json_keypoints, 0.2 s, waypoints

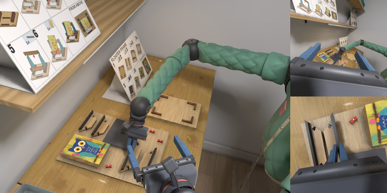R 721 127 58, 1 41 -91, 100 -1 1, 8. L 568 486 507, 56 -83 -7, -82 -56 6, 110. Base. Camera 504 957 1008, 17 -78 -60, -95 -28 10
{"right": {"points": [719.8, 77.9, 167.4, 706.8, 127.1, 57.8, 734.9, 126.8, 58.0]}, "left": {"points": [501.3, 584.7, 515.7, 514.6, 449.0, 511.3, 621.8, 522.1, 503.3]}, "base": [0.0, 0.0, 0.000]}

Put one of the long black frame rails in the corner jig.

{"right": {"points": [708.8, 54.6, 199.8, 703.7, 104.2, 90.2, 723.6, 102.5, 90.3]}, "left": {"points": [501.0, 585.0, 515.6, 514.4, 449.3, 511.2, 621.6, 522.3, 503.2]}}
